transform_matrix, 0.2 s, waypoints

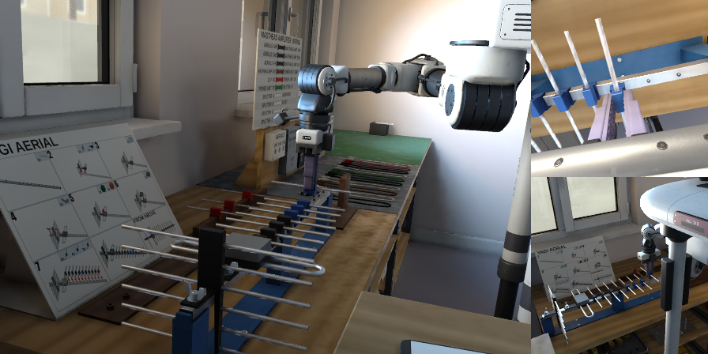R 561 -38 159, -1 0 -100, 1 -100 0, 13. Base. Camera 282 1065 410, 32 -92 -21, -94 -34 6
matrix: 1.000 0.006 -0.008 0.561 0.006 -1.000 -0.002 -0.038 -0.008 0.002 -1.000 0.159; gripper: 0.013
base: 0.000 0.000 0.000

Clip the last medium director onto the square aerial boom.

matrix: 1.000 0.006 -0.002 0.561 0.006 -1.000 0.002 -0.038 -0.002 -0.002 -1.000 0.148; gripper: 0.000
base: -0.001 0.000 0.000
